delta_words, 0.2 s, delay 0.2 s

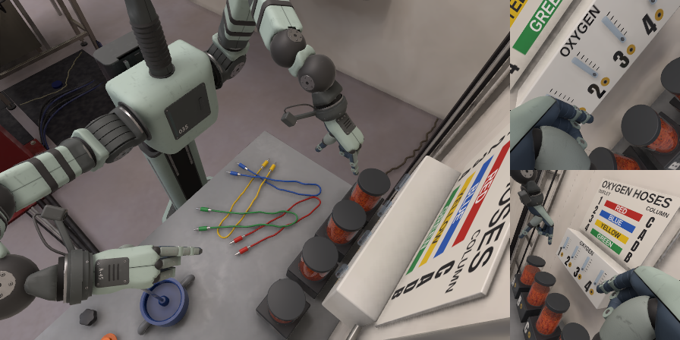R -147 452 145, 33 85 40, 94 -33 -8, 60, tips 13 -11 103, 13 88 104, 5 37 63, -9 34 55. L 171 530 376, 0 100 0, -75 0 66, 60, tips 13 11 103, 13 -88 104, 5 -37 63, -8 -34 57. Base. Camera 861, -2 83 55, 100 3 0

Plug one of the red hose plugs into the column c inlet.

R down 26 close 18t500512497i500487494m500500500r500500500 L left 26 down 13 away 10 tipnear 2 cw 2 tipleft 2 close 18t500488497i500513494m500500500r500500499 B500500500
